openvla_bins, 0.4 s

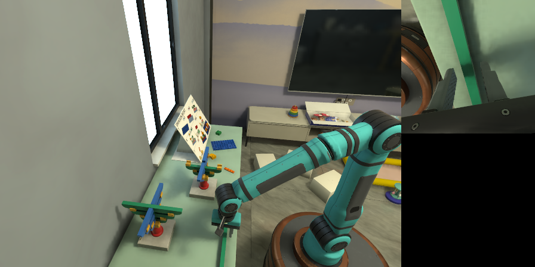R 103 420 913, 2 83 56, -98 -9 16, 36. Camera 1639, -2 -83 -56

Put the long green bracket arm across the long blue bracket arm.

128 135 133 128 128 128 84
